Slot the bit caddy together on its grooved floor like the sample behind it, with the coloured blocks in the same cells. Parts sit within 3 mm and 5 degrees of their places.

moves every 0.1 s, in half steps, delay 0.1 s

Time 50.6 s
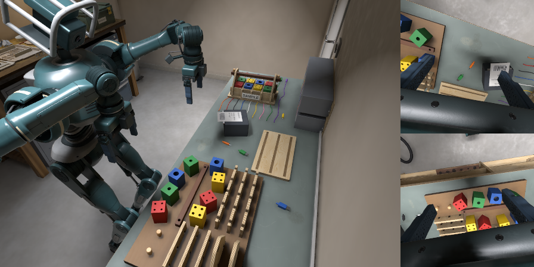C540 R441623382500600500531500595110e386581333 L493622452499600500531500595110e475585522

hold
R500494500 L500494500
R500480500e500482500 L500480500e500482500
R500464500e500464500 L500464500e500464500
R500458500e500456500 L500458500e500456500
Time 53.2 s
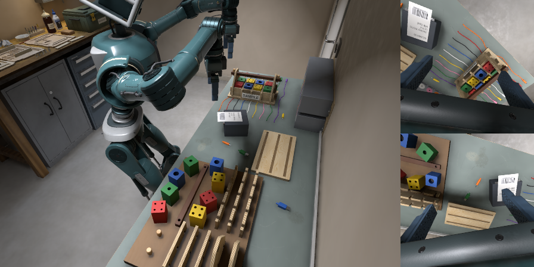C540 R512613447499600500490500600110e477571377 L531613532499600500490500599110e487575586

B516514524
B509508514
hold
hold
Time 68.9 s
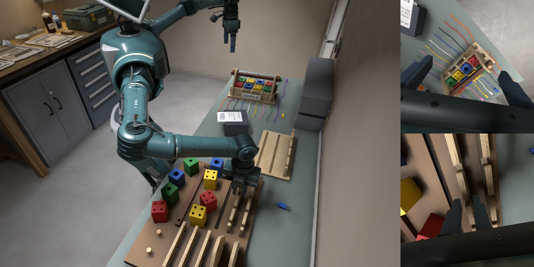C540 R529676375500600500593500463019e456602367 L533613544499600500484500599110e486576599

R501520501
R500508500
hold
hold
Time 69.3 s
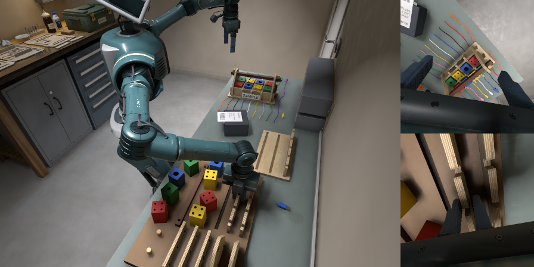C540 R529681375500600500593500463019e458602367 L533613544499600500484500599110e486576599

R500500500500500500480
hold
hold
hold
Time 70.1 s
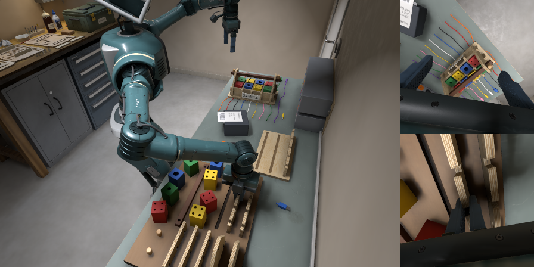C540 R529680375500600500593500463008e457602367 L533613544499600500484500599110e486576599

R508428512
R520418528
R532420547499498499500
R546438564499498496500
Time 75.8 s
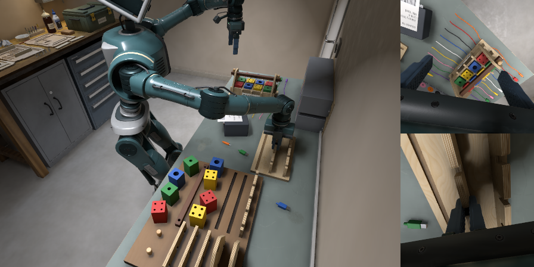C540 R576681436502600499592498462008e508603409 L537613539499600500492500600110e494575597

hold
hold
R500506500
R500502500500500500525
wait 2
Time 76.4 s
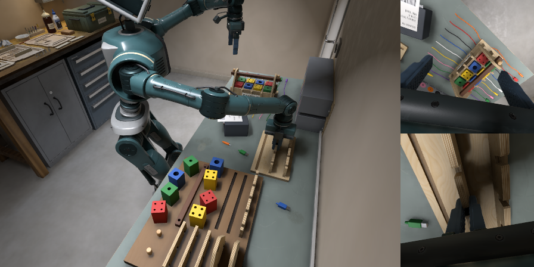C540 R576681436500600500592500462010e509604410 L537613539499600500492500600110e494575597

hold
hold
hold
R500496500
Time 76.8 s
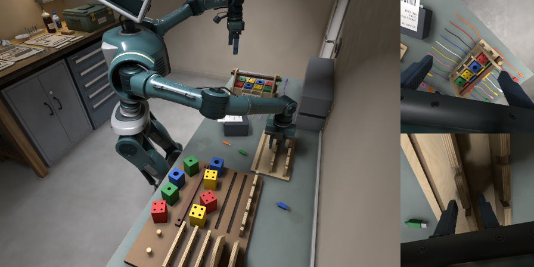C540 R576681436500600500592500462033e509604410 L537613539499600500492500600110e494575597

R500486500
R500474500
R500460500
R497452497500500500486
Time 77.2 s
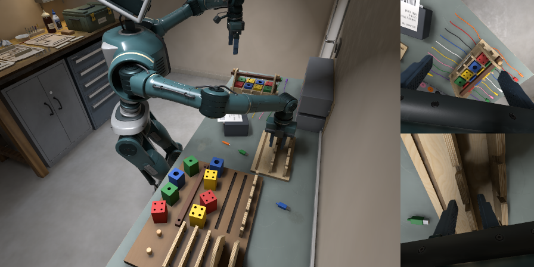C540 R576678436500600500592500462033e509603409 L537613539499600500492500600110e494575597

R491448484
R479452465
R467464441
R456480420
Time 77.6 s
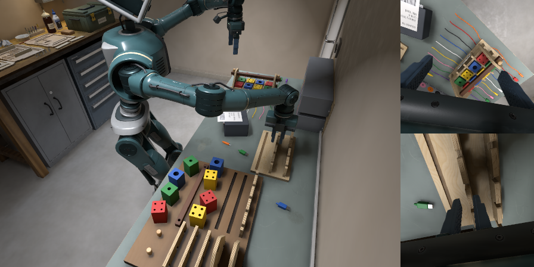C540 R573667431500600500592499461019e506597404 L537613539499600500492500600110e494575597

R450494410
R448502409
R448508409500498500500e441496443
R448510409
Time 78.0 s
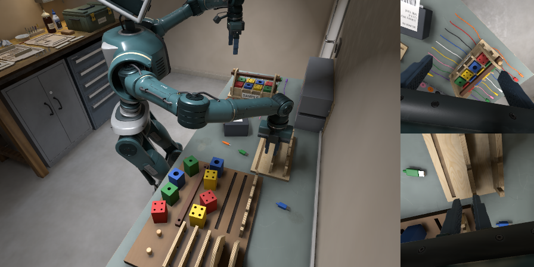C540 R562666412500600500592500462019e494596389 L537613539499600500492500600110e494575597

R448508409
R447510407500500503500
R448508409
R448508412
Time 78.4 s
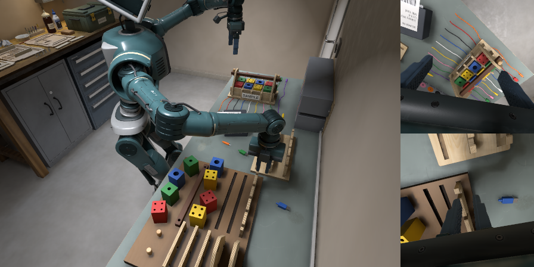C540 R550668392500600500593500462019e480596379 L537613539499600500492500600110e494575597

R451508415
R456508420500498500500
R467506441
R480504464
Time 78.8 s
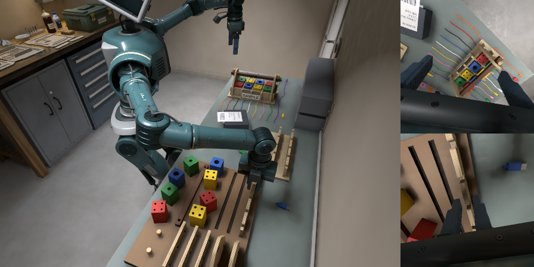C540 R540669374500600500593500463019e467598373 L537613539499600500492500600110e494575597

R491502484
hold
hold
hold
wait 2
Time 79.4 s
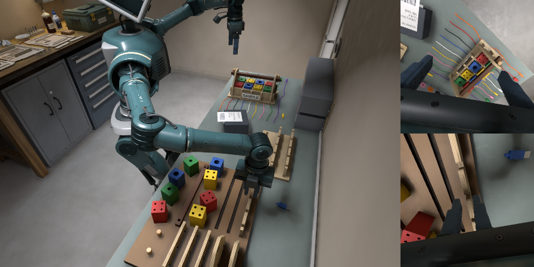C540 R538670371500600500593500463019e464599372 L537613539499600500492500600110e494575597

hold
R501498501
hold
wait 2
R500516500
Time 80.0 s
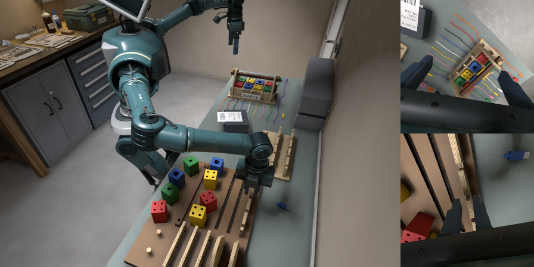C540 R538669372500600500593500463019e465599372 L537613539499600500492500600110e494575597

R499534499497500500500
R499544499
R500546500
R500536500
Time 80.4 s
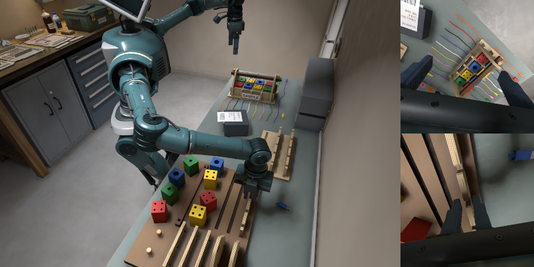C540 R538677371500600499593500463019e466600372 L537613539499600500492500600110e494575597

R500522500
hold
R500502500
R500500500500500500480
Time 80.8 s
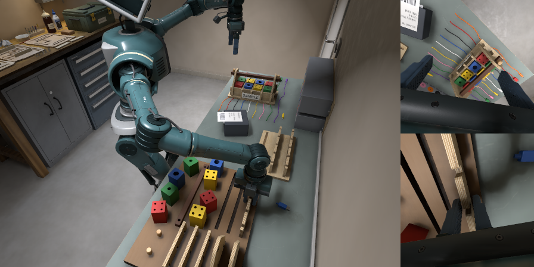C540 R538681371500600499593500463019e467601372 L537613539499600500492500600110e494575597

hold
hold
hold
R500498500
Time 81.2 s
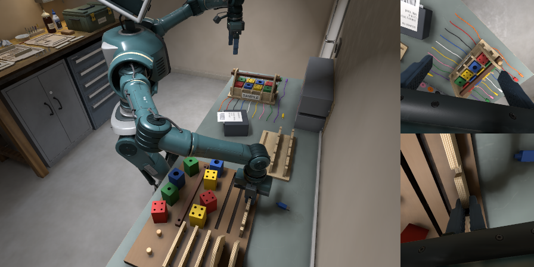C540 R538681371499600499593500463008e467601372 L537613539499600500492500600110e494575597

R500486500
R501470501
R506462516500500497500
R511460536
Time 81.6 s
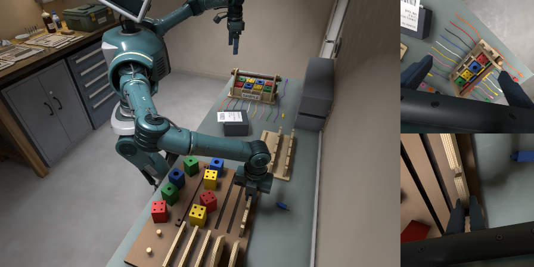C540 R538677372500600499593500463008e466600372 L537613539499600500492500600110e494575597

R522468565500502497500e515486505 Le499500501
R532480590499502496500
R534490602499500493500
R536494606499500493500
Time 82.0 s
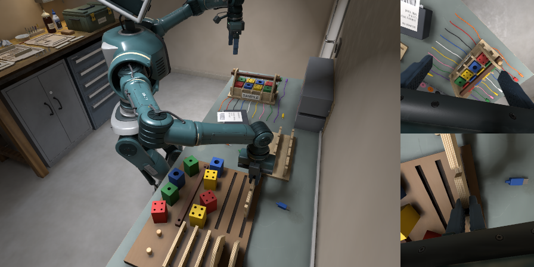C540 R544671387503600498593496462008e469598373 L537613539499600500492500600110e494575597

R536494603499500493500
R537494605499500493500
R536496606499502493500e559490538
R534494605499502493500e562490543
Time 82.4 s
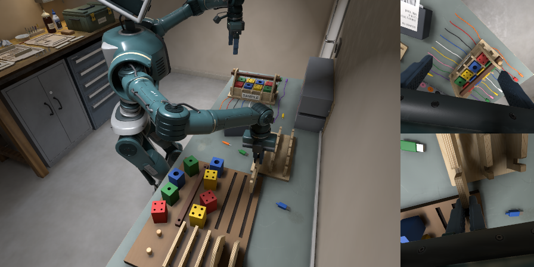C540 R552670410508600497592491462008e480597379 L537613539499600500492500600110e494575597

R534494605500500494500e560492548
R536496603500500494500e559494552
R533504595499500493500
R528514583499500493500
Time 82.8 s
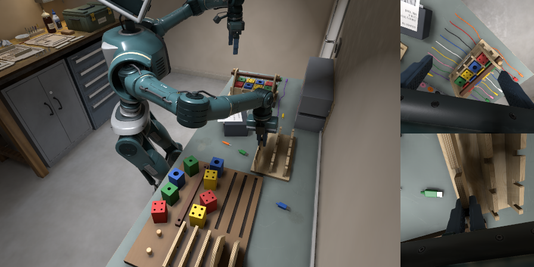C540 R560669433513599496591487462008e493595389 L537613539499600500492500600110e494575597

R519522553
R509524524
R503516506
hold
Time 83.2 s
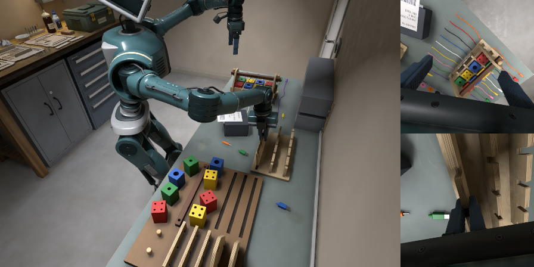C540 R563674443515599496591484462008e501597397 L537613539499600500492500600110e494575597

hold
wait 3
R499500499
hold
hold
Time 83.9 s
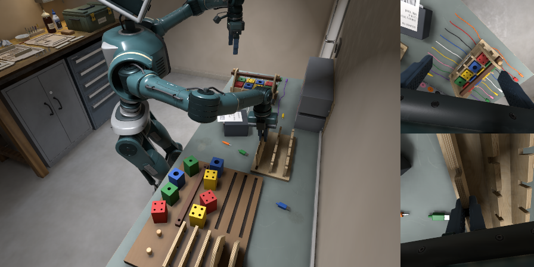C540 R563674442515599496591484462008e501597397 L537613539499600500492500600110e494575597

hold
R500510500
R500520500
R500522500
R501516501
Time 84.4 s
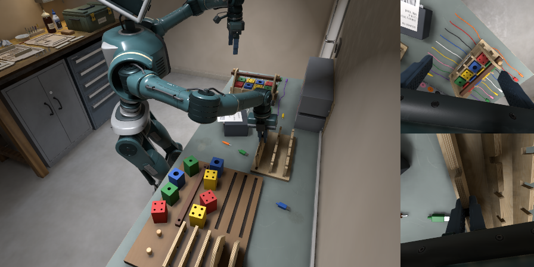C540 R563676442515599496591484462008e501598397 L537613539499600500492500600110e494575597

R501512501
R500510500
R497506494
R496502490
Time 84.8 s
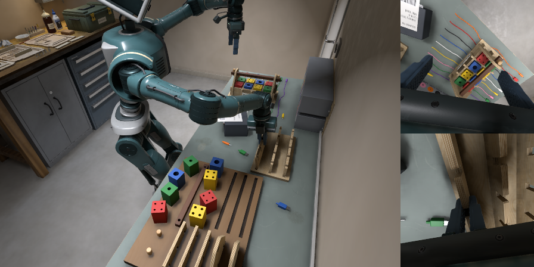C540 R563679443515599496591484462008e502600398 L537613539499600500492500600110e494575597

R497504494497500500500
R499506499496500501500
R497506500497500503500
R496504501503502506500
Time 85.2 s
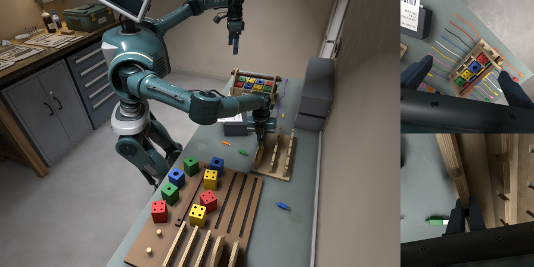C540 R563680442515599493591484463008e502600398 L537613539499600500492500600110e494575597

R499504501505502512500
R503506500506500519500
R504510499506500519500
R501514499505500514500
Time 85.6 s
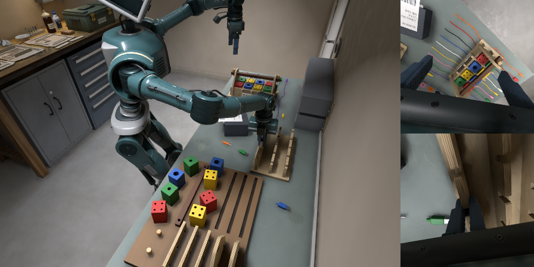C540 R563681442507600496592492462008e503601400 L537613539499600500492500600110e494575597

R501512499504500507500
hold
hold
hold
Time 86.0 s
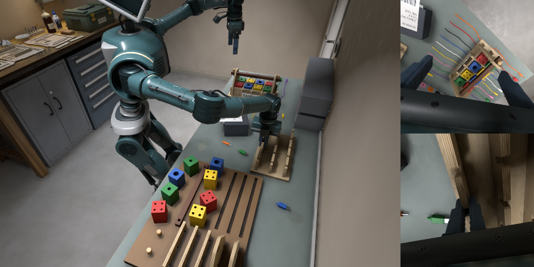C540 R563681441500600499592499461008e504602402 L537613539499600500492500600110e494575597

R499506499
R499504499500500500525
R499502499
R500500500
hold
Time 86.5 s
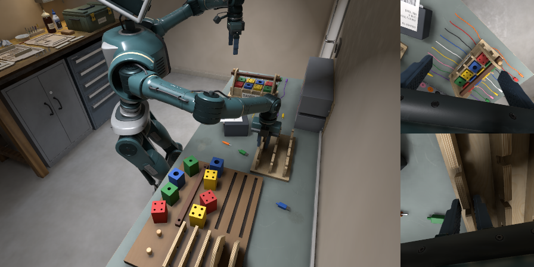C540 R563682441500600499592500462026e504602402 L537613539499600500492500600110e494575597

hold
hold
R500498500
R500486500
R500472500
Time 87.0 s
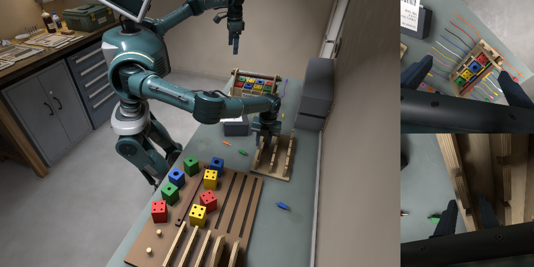C540 R563681441500600499592500462033e504602402 L537613539499600500492500600110e494575597

R500458500
R497450497500500500486
R485446481
R470446462e469468461
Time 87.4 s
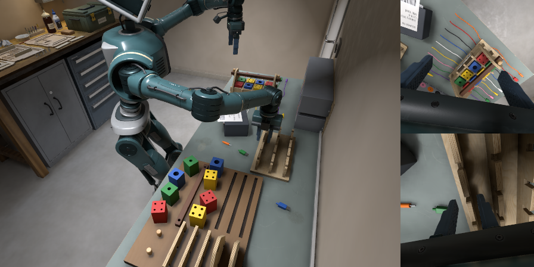C540 R563672441500600499592499461027e503599400 L537613539499600500492500600110e494575597

R454458442
R439472425
R432486418
R433494415
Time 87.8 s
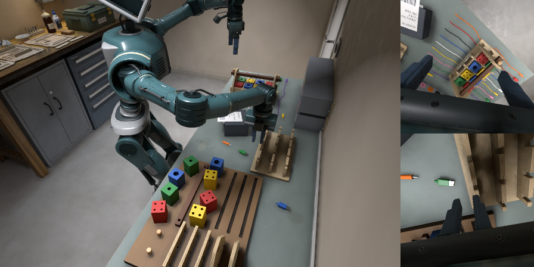C540 R552664427500600499592499461019e492594388 L537613539499600500492500600110e494575597

R433498415
R433498415
R431498417
R431498417
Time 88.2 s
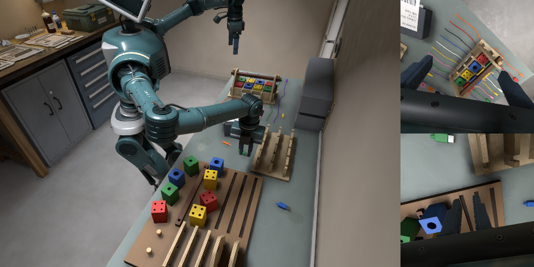C540 R537663409500600499592500461019e473596375 L537613539499600500492500600110e494575597

R433498415500498500500
R433498415
R433498415
R432498418
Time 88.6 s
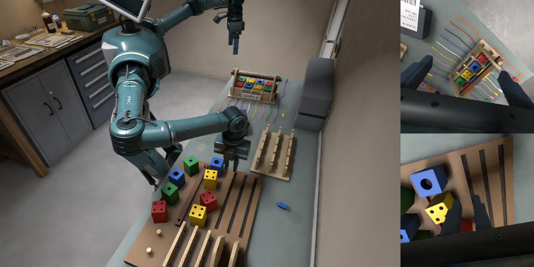C540 R523663393501600500593499462019e452600369 L537613539499600500492500600110e494575597

R432498418e415526500
R433498415
R433498415
R433500415
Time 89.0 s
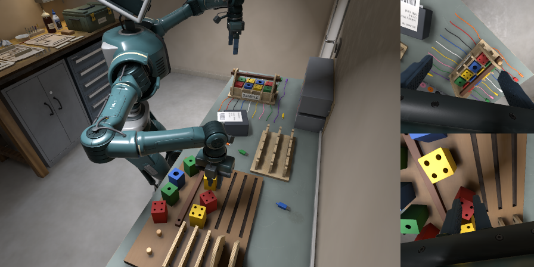C540 R506662373500600500593500462019e433605368 L537613539499600500492500600110e494575597

R433498415
R432498418e443514515
R431502417e451514515
R434510417e463510513
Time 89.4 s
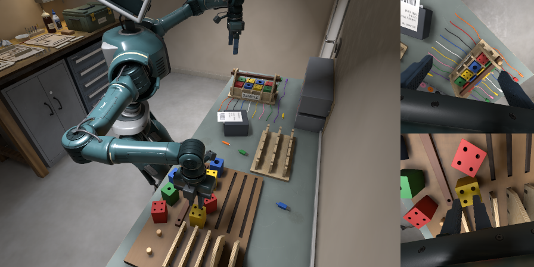C540 R491662355500600500593500462019e419608371 L537613539499600500492500600110e494575597

R443526427500498500500e471506510
R453538440e480506508
R472540464e488504505
R488532484e499506501
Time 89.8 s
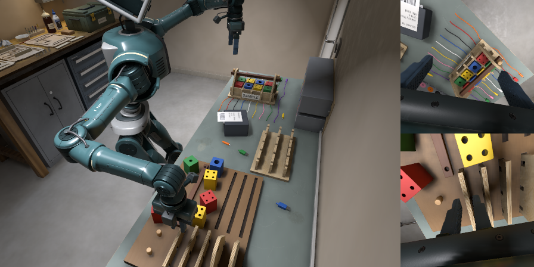C540 R479668340500600500593500463019e412610373 L537613539499600500492500600110e494575597

R497518497e500502500
R500506500
hold
hold
hold
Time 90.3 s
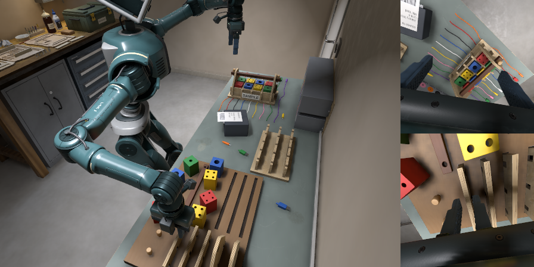C540 R479671339500600500593500463019e412610374 L537613539499600500492500600110e494575597

hold
R501516501
R501532501499500501500
R500540500
R500540500
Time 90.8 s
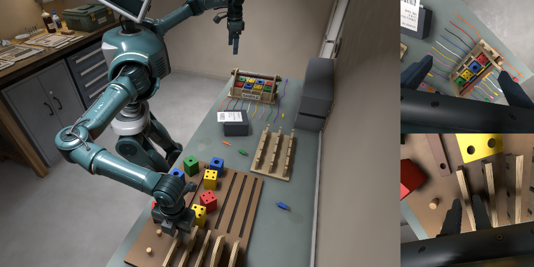C540 R479676340500600499593500463019e412610374 L537613539499600500492500600110e494575597

R499532501
R499520501e503508500
Re501510501
hold
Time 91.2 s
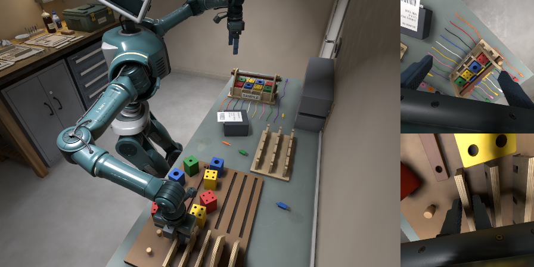C540 R479681340500600499593500463019e413611373 L537613539499600500492500600110e494575597

hold
hold
R500500500500500500480
hold
hold
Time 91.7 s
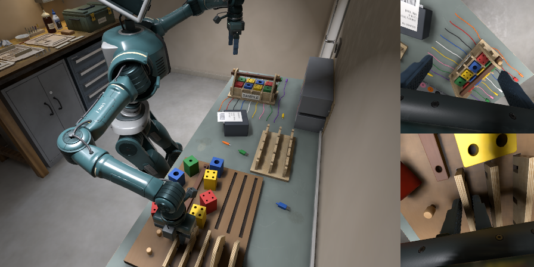C540 R479681340500600499593500463019e413611373 L537613539499600500492500600110e494575597

hold
hold
hold
R500492500
R500478500
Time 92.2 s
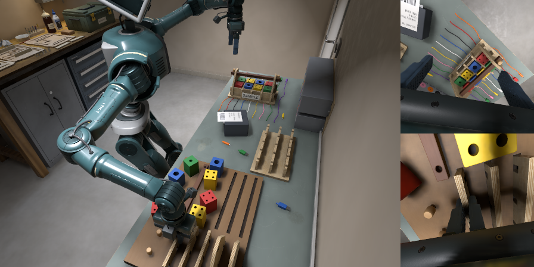C540 R479681340500600499593500463007e413611373 L537613539499600500492500600110e494575597

R500454500
R500428500
R505418506500498500500e497494500
R512424513500496500500e501496499
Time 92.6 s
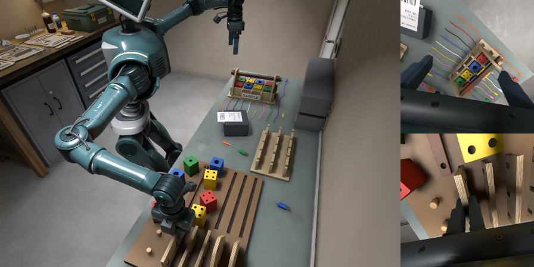C540 R479674340500600499593500463007e412609374 L537613539499600500492500600110e494575597

R530438532500488497500e512496495
R550456557500476497500e520496492
R566474575499470496500e529498490
R572490581499468496500
